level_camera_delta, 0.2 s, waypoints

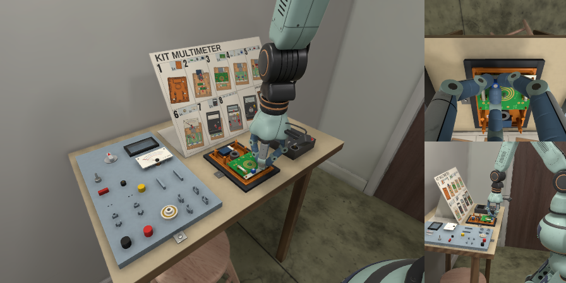R 129 367 458, -2 100 1, -99 -2 -12, 8, tips 0 -11 146, 11 6 146, -10 6 147. Camera 399, -1 55 83, 100 1 0

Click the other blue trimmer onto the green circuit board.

R500508501501501501492t500508496i490495494m511493493
